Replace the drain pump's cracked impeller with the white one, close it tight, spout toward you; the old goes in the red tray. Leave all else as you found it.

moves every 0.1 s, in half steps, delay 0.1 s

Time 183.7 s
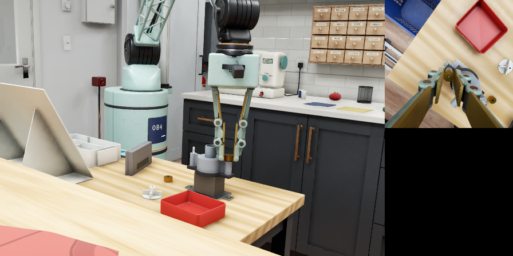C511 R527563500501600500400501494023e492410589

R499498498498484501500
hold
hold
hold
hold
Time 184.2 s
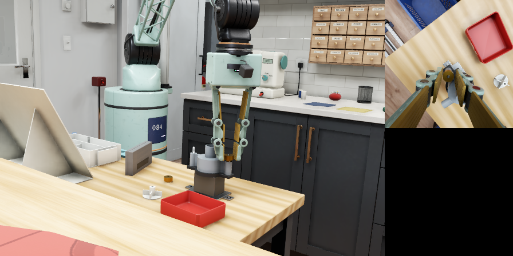C511 R527562499500600500402500482030e492409590

hold
R500500500500534500500
R500500500500568500500
R500500500500586500500
R500502500500586500500
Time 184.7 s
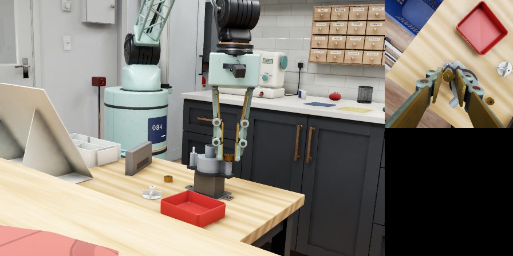C511 R527562500500600499402500522030e492409590

R500500500500584500500
R500500500499584498500
R500500500499584498500
R500500500500584500500
R500500500502584499500
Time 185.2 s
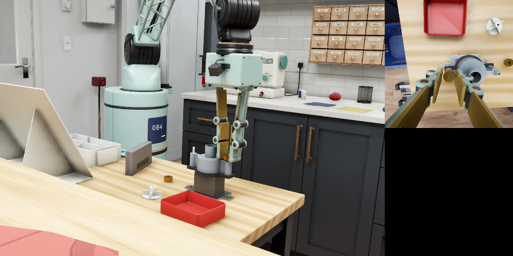C511 R527563500500600499446500584030e492409590

R501500502500586500500
R500500500500586500500
R500500500499584498500
R499500498499584498500
R500500500500584500500
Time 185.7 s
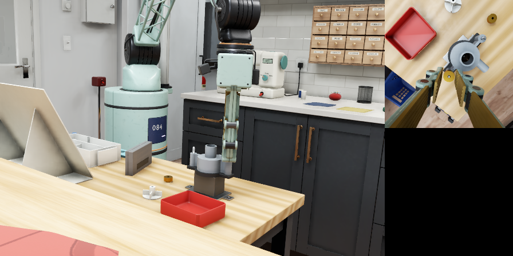C511 R526562500500600499521501598030e492409590

R501500502500584500500
R500500500500584500500
R500498500499584498500
R500500500501584497500
R498500501502584499500
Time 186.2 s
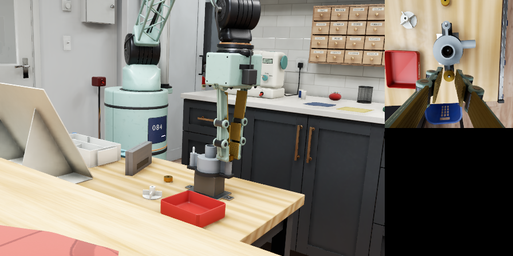C511 R527563500500600499583500555030e492409590

R500500500500584500500
R502502499500586500500
R500500500500584500500
R500500500499584498500
R500500500499584498500
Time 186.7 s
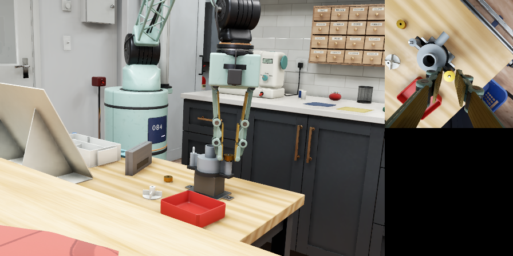C511 R527563500500600500598500480030e492409590

R500498500500584500500
R500500500502586499500
R501500502500586500500
R500500500499584498500
R500500500499584498500
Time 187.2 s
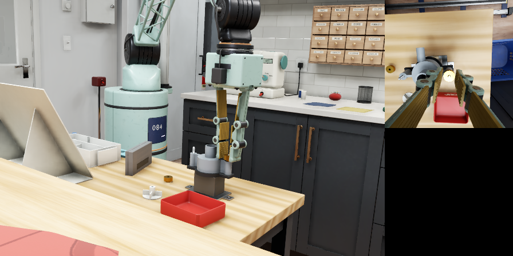C511 R527562500500600499556500417030e492409590

R499500498500584500500
R500500500500584500500
R500500500500584500500
R500500500499584498500
R500500500499584498500
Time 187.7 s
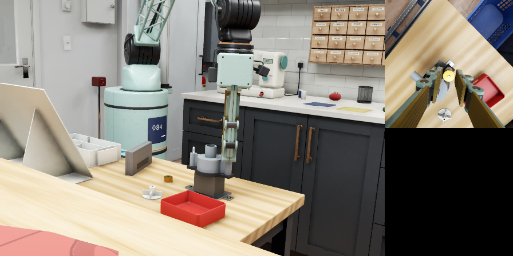C511 R527563500500600499482499402030e492409590

R500500500500580500470
R500500500500556500500
R500500500500528500500
hold
hold
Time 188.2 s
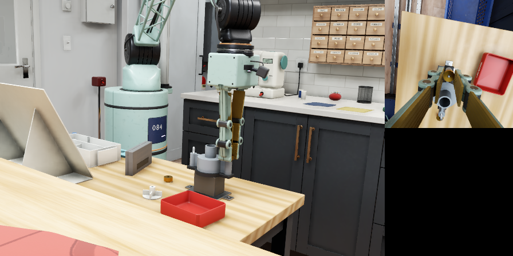C511 R527563500500600500443499418023e492409590

hold
hold
hold
R500498500500466500500
R500498500500430500500
R500498500500416500500
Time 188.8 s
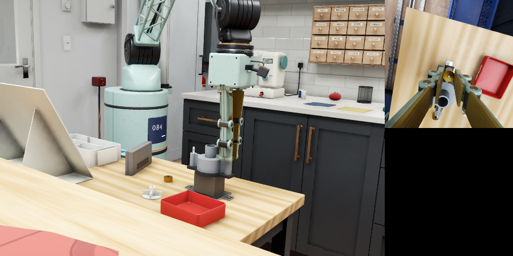C511 R527563500500600499464499407023e492409590

R499498498500416500500
R500498500501416502500
R500498500501414502500
R500498500501414502500
R500498500500416500500
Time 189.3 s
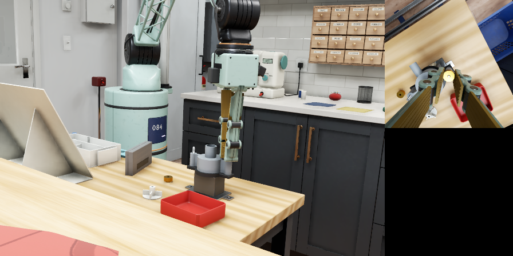C511 R527563500500600500541500409023e492409589

R500498500500416500500
R500498500499416503500
R500498500499416503500
R500498500500414500500
R500498500500414500500
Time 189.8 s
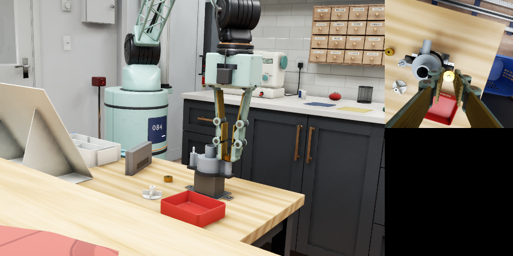C511 R527563500500600499593500463023e492409590

R500498500501416502500
R500498500499416503500
R498498501499416503500
R498498501498414501500
R498498501501416502500
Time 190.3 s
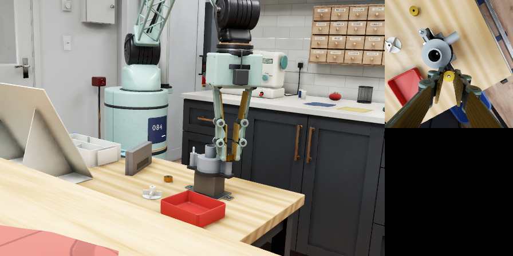C511 R527563500501600499592500539023e492409590

R498498501501416502500
R498498501499416503500
R498498501498414501500
R498498501499414503500
R498498501499414503500
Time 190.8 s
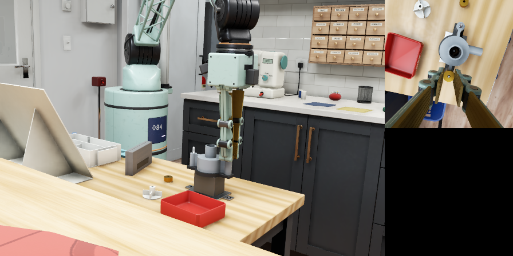C511 R527563500501600500537500593023e492409589

R498498501499416503500
R497498499498416501500
R497498499498416501500
R497498499499416503500
R497498499499414503500
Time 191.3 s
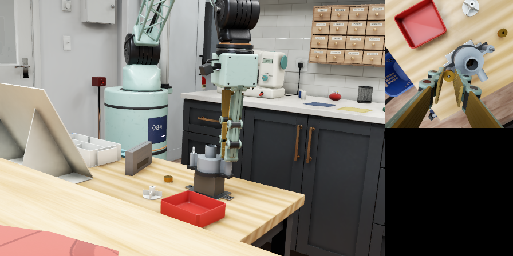C511 R527562500501600500469500595023e492409589

R497498499498414501500
R497498499498416501500
R499498498498416501500
R499498498498416501500
R499498498498414501500
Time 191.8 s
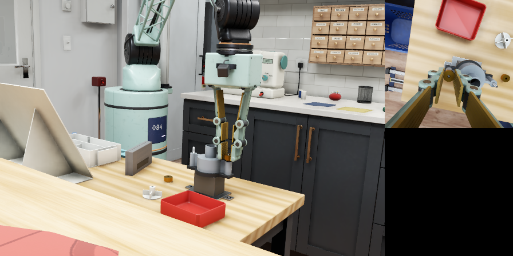C511 R527562500501600500408500539023e492409589

R499498498498414501500
R499498498498420501510
R499498498498446501507
R499498498498474501500
R500500500498490501500
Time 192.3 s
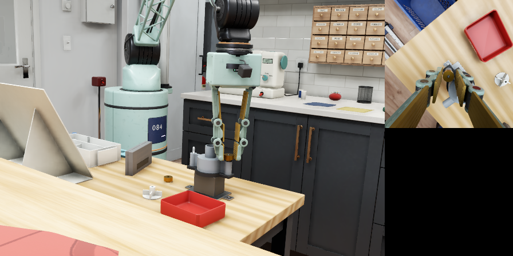C511 R526562500500600500401500484030e491409589

hold
hold
hold
hold
R500500500500536500500
R500500500502570499500
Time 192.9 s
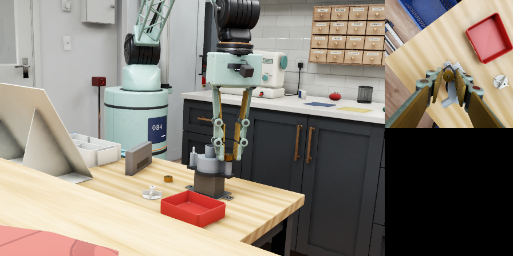C511 R527562500500600499401500483030e492409590

R500500500502586499500
R500500500500584500500
R500500500500584500500
R500500500500584500500
R500502500500586500500
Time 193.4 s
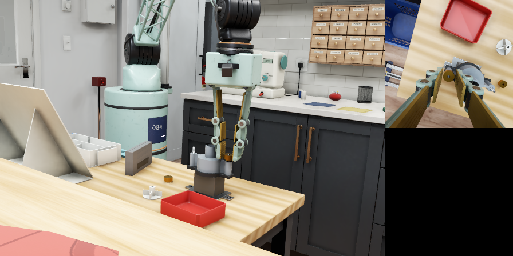C511 R527562500500600500418500557030e492409590

R501500502499584498500
R500500500499584498500
R499498498500584500500
R500500500500586500500
R501500502500586500500
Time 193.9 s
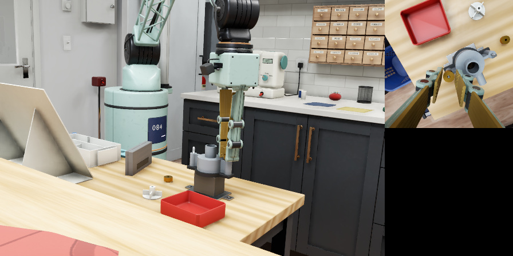C511 R527562499500600500481500598030e492409590

R500500500500584500500
R500500500500584500500
R500502500499584498500
R500500500499584498500
R500500500502584499500
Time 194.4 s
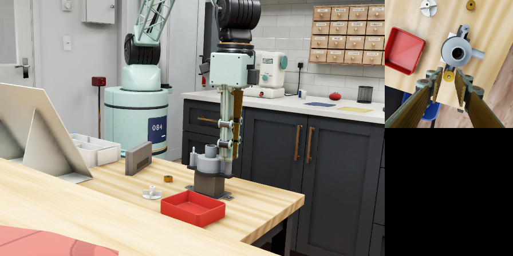C511 R527562500500600499556501583030e492409590

R500500500502584499500
R500500500500584500500
R500498500499584498500
R500500500499586498500
R500500500500586500500
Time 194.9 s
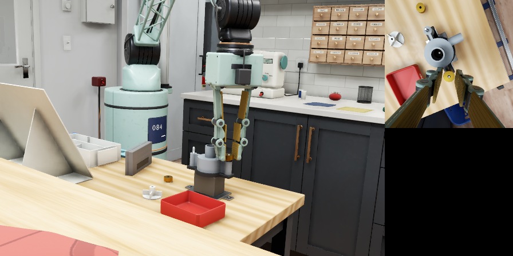C511 R527562500500600499598500520030e492409590

R500500500500584500500
R500500500500584500500
R500500500499584498500
R500500500499584498500
R500500500502584499500
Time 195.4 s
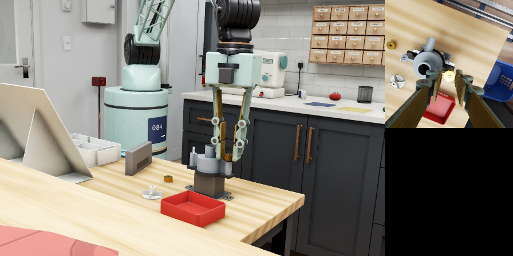C511 R527562500500600499584500445030e492409590

R500500500502584499500
R500502500500584500500
R500500500500586500500
R500498500499586498500
R500500500499584498500
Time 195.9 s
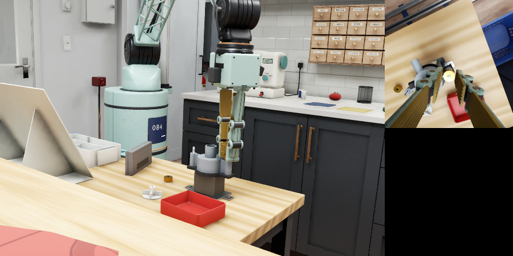C511 R527562500500600500521500402030e492409590

R500498500500584500500
R500500500500584500500
R500502500500580500470
R500500500500556500500
R502500499500528500500
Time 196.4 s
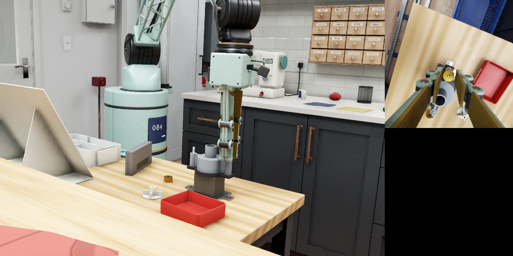C511 R527562500500600500449500414026e492409590

hold
hold
hold
hold
hold
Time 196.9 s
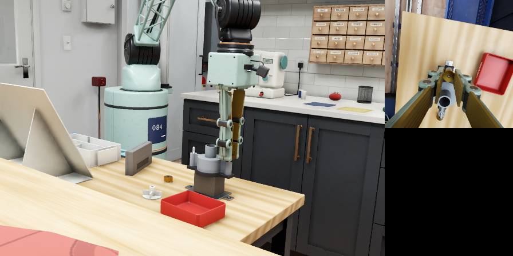C511 R527562500500600500443500418023e492410589

R500500500500466500500
R500500500500432500500
R500500500500416500500
R500500500500416500500
R500500500500414500500
